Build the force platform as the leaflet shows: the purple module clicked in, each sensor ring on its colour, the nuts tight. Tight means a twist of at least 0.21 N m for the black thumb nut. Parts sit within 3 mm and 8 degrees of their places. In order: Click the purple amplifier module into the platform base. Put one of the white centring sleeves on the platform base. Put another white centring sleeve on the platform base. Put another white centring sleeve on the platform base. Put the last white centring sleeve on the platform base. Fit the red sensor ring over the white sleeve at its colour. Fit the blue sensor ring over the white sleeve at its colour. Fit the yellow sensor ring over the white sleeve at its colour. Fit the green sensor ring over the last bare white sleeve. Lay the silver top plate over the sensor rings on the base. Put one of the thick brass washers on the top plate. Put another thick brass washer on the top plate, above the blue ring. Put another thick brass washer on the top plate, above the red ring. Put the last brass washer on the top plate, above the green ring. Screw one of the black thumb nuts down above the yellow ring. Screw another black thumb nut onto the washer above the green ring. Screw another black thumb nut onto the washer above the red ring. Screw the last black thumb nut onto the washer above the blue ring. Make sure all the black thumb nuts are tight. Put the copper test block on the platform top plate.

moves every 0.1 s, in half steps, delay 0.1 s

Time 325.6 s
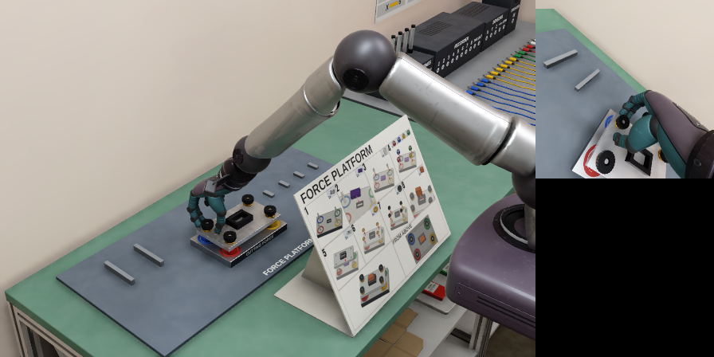C532 R469720557502600499415502553035t516523625i524572625m507572625r490540566l478539559e542602511

R497486506499374506500e596556681
R499486506499364506500
R501488508499358506500
R505494509499360504500
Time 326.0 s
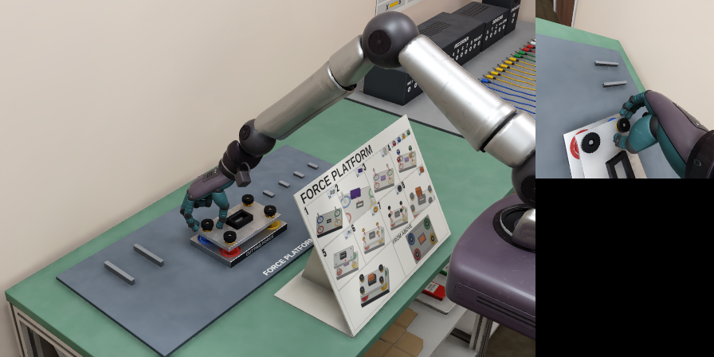C532 R468719557502600501401502490037t515521625i524573625m507572625r490540566l478539559e556607540

R507498509498370502500
R509500507498380500500
R511500505498408498500
R510502503498442498500
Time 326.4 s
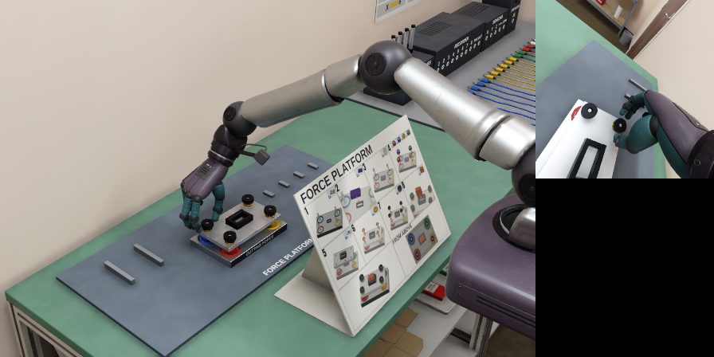C532 R467718558499600501433500426037t515521625i524573625m507572625r490540566l478539559e555625548

R510500501
hold
hold
hold
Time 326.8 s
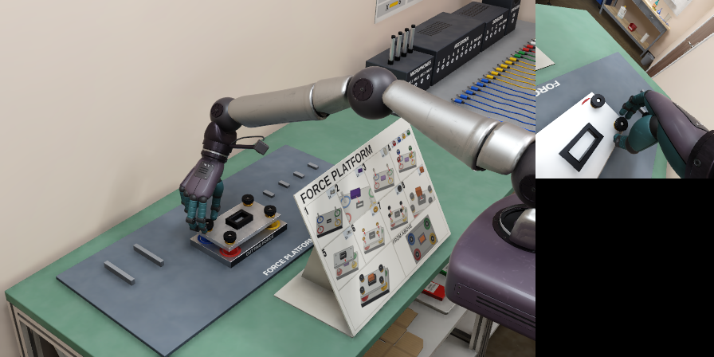C532 R468719558499600500453499412037t515521625i524573625m507572625r490540566l478539559e551635546

Rt500502500i500499500m500499500
R502500498t500506500i500495500m500495500
R501500496
Rt500505500i500495500m500495500
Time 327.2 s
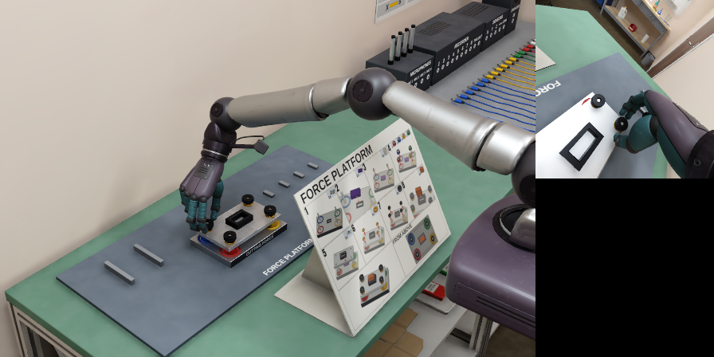C532 R468719558499600500453499412033t515523625i524571625m507571625r490540566l478539559e551635546

Rt500505500i500495500m500495500
Rt501500500i500495500m500495500
Ri500495500m500495500
Rt501507498i500498499m500498499
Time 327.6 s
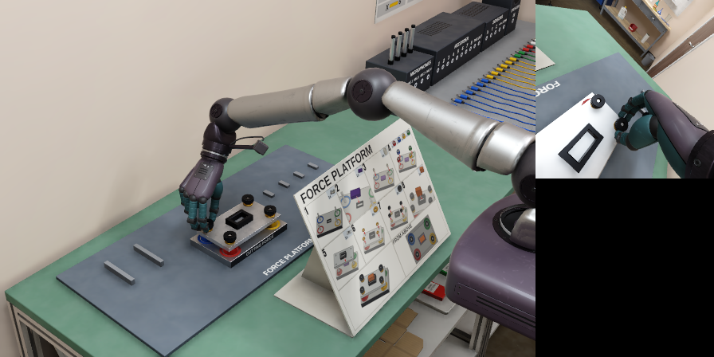C532 R468719557500600500453500412024t515527625i524565626m507565626r490540566l478539559e551635545

R502498500500504500500t502520495i499494498m499494497r500501498l501501498
R502498502500528500500t503530490i498489496m499489495r500500497
R502498500500558500500t503531488i498487495m499487494l501501497
R504498497500580500500i498485495r500500497
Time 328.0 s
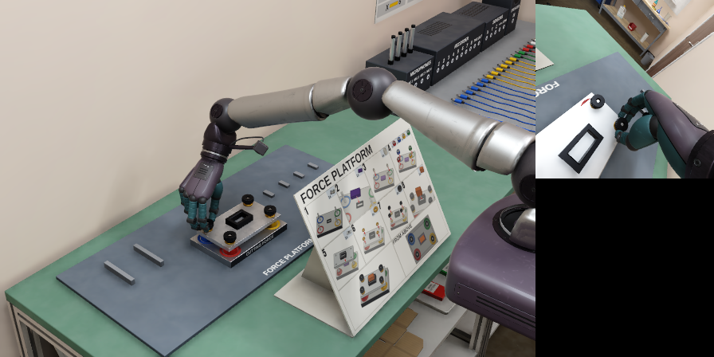C532 R468719557500600500452500412021t515528624i524564625m506564625r490541565l479539558e551634546

R504496497500590500500m500488495r500500497l501500498
R502496500500594500500t506529489l500500498e527408494
R502496500500596500500t508529489r500500497l500500498
R502496500500598502500
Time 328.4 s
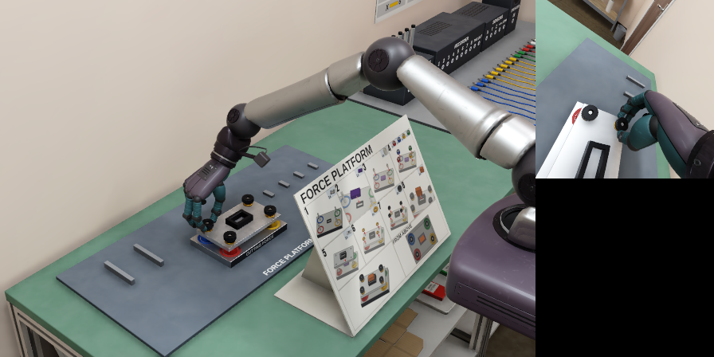C532 R468719557500600500418500443018t511529624i525562625m506563625r490540561l479540555e558619548

R502498502502598502500t510530488i497488496m499487494r500501497l500501498
R502498502502598500500
R500498502502596500500
R500498502502588500500t513530489m499485494r500501498l500501499
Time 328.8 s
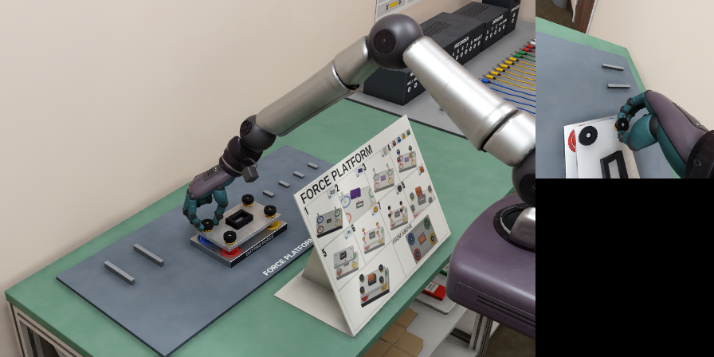C532 R468719557500600500400500492018t509530624i525561625m506564625r490541558l479541553e557607542

R501496504502576502500
R503496504502556502500t516530488l500501499
R503496506502540502500t517530488m499484493r500501499
R502498502500494500500
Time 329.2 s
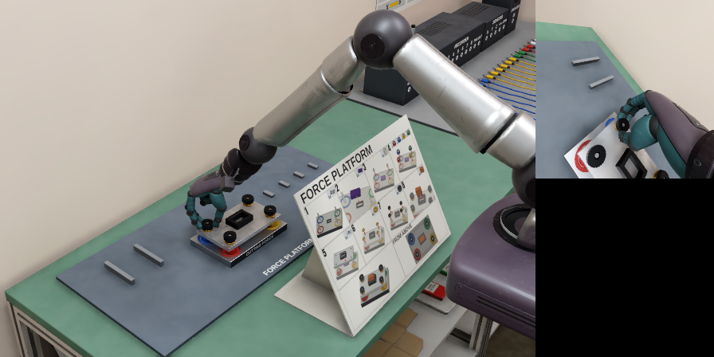C532 R468719557500600500406500534018t508530623i525561625m507565625r490542556l478542551e549601526

hold
Rt518530488i496488496
hold
hold
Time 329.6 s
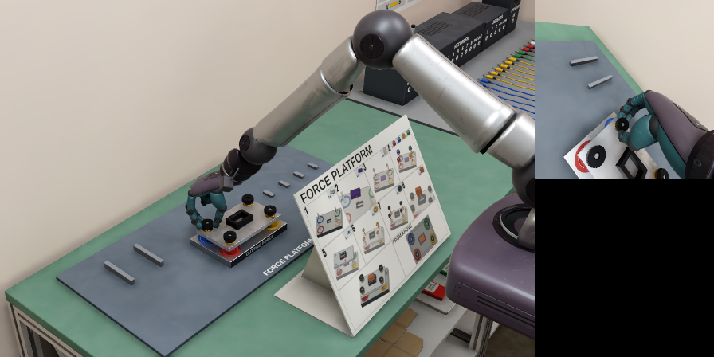C532 R468719557500600500405500532018t510530624i525562625m506564625r490543556l478542551e550601527

Rt513523492i497490496m499488495
Rt504508499i499496499m500496499
Rt500499500i501501500m500501500
Rt500497500i501503500m500503500
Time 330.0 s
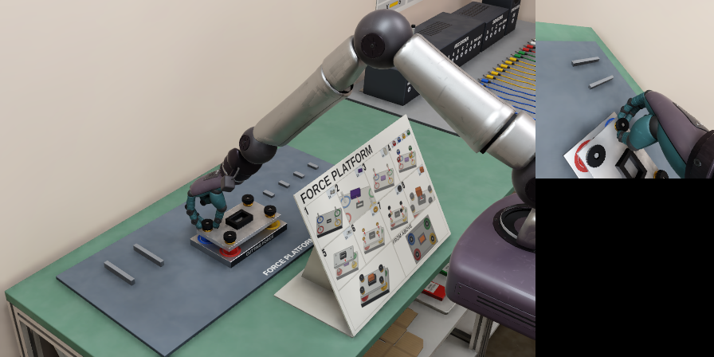C532 R468719557500600500405500531020t510528624i524562625m506565625r490543556l478542551e550601528

Rt501496499i500506500m500505500
Rt503490500i500511500m500510500r500500503l501498502
Rt504492500i499509500m500506500r500499504l500499503
Rt503496500i499505500r500498507l500498506
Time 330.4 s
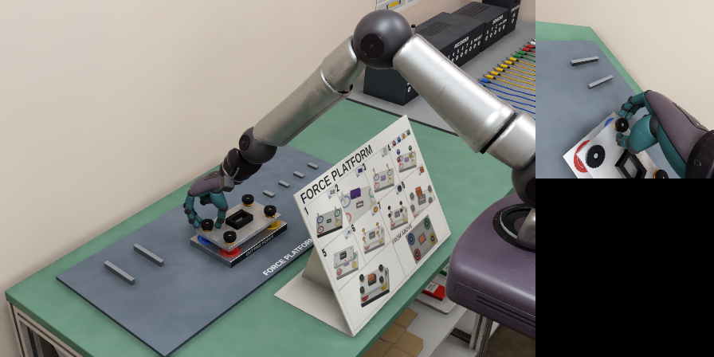C532 R468719557500600500405500531031t511524624i525569625m506570625r490542557l478541551e550601527

Rt502500500r500499504l500500504
Rr500500504l500500502
Rr500500502l500500502
hold
R504494499r500500502
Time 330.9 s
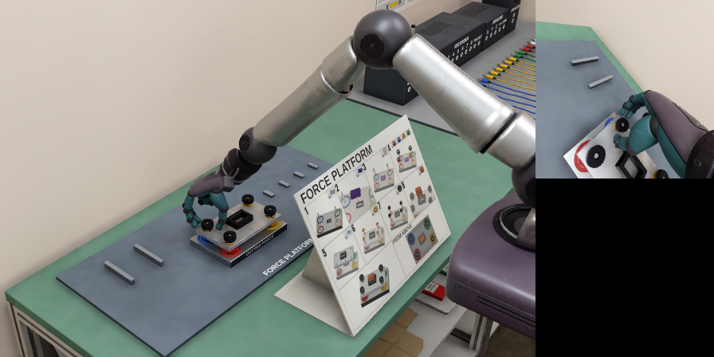C532 R468719557500600500405501531039t514520624i524574625m506574625r490541564l478540557e550601527

R506480497500494500500r500500502l501500501
R509466495500484500500
R515458490500466500500r500499501
R524458485500446500500l500499501
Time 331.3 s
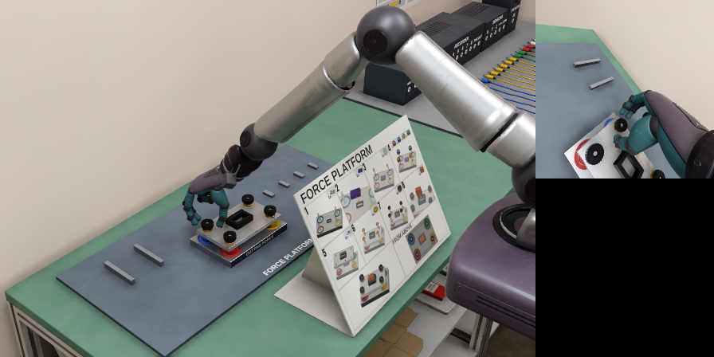C532 R469716557501600500404501527039t514520624i524574625m506574625r490541566l479540559e551600528

R533466477500430500500
R538474470500420502500
R542484466498416502500e561520576
R543492464498414502500
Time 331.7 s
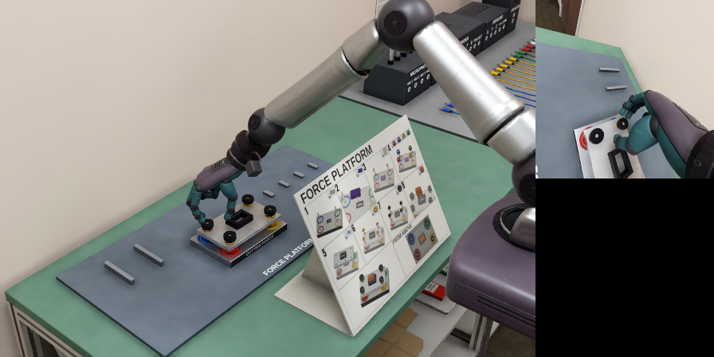C532 R473712553501600500400501496039t514520624i524574625m506574625r490540566l479539560e561598539

R543502464498414502500
R542510468498416500500
R531522477498432500500
R518532487498450500500
